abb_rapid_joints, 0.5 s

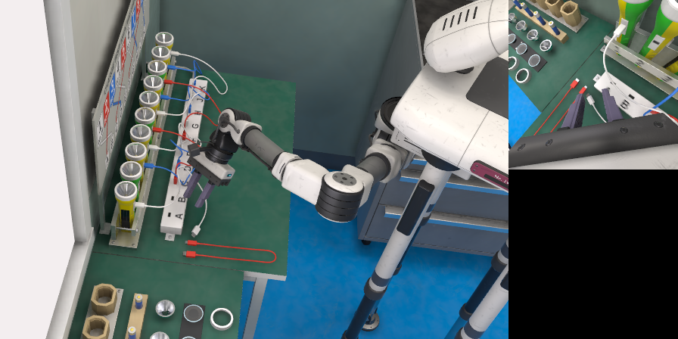R joints -94 110 95 121 109 87 72, 605 356 896, 8 57 -82, 98 -19 -3, 32. Torso joints 561. Base. Camera 24 1297 2285, 28 -60 -75, -84 -53 12
MoveAbsJ [-93.7,109.5,95.3,120.8,109.3,87.5,71.9], vmax, fine, tool0;
g_MoveTo 32.4;
Set_torso [561.0];
Set_base [0.0,0.0,0.0];

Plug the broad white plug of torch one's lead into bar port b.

MoveAbsJ [-84.1,104.9,106.9,120.6,115.4,97.5,44.9], vmax, fine, tool0;
